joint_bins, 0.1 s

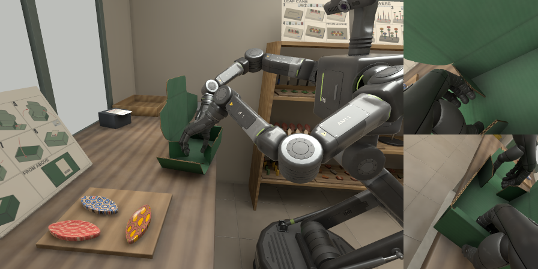R joints 107 30 -124 79 -37 41 114, 544 -98 805, 0 -1 -100, 10 100 -1, 3, tips 16 40 123, 19 58 124, 3 57 125, -12 57 121, -27 56 109. L joints 63 26 -55 97 29 -89 55, 578 111 827, -1 0 -100, -100 -6 1, 39, tips 14 -21 124, 21 -74 125, 4 -74 125, -13 -75 122, -27 -78 110. Torso joints 218. Base. Camera 506 849 1167, 6 -93 -35, -100 -8 4

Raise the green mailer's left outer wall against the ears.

127 129 130 128 128 132 123 0 128 128 128 128 128 128 128 128 128 128 128 128 128 128 128 128 127 126 135 126 119 138 132 128 127 128 128 130 128 128 130 128 128 130 128 128 130 128 128 128 128 128
